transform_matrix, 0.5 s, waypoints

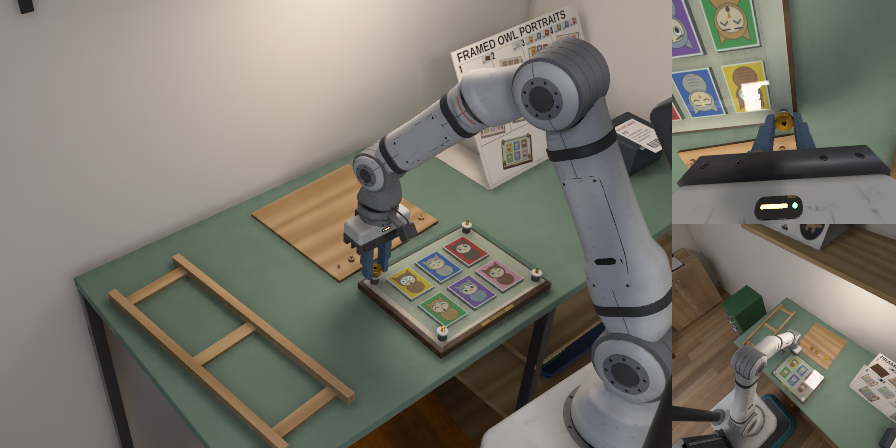R 523 113 55, 0 0 -100, -1 100 0, 25. Base. Camera -319 810 1032, 63 -46 -63, -58 -81 0
matrix: -1.000 -0.012 0.003 0.523 -0.012 1.000 0.000 0.113 -0.003 0.000 -1.000 0.055; gripper: 0.025
base: 0.000 0.000 0.000

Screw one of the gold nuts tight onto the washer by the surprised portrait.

matrix: -0.697 0.717 0.002 0.523 0.717 0.697 -0.002 0.113 -0.003 0.000 -1.000 0.054; gripper: 0.013
